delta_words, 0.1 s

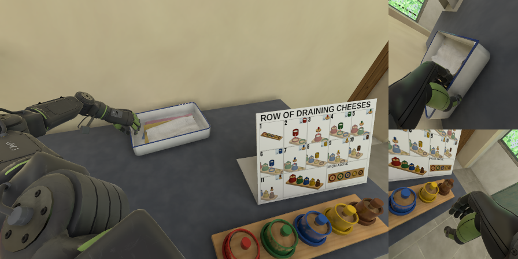R 401 418 78, -1 100 1, 71 0 71, 28, tips 15 25 124, 21 68 125, 4 68 125, -12 69 122, -27 71 109. L -278 539 580, 9 96 27, -99 11 -4, 18, tips 15 -30 125, 21 -63 125, 4 -63 125, -12 -64 122, -28 -65 109. Base. Head 45 42. Camera 577, 0 67 74, 100 0 0

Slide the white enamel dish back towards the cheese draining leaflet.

R right 0 tipaway 0 open 1t500500500i500500500m500500500r500500500l500500500 L left 2 down 1 away 10 ccw 5 close 1t500500500i500499500m500500500r500500500l500500500 B500500500 E499500
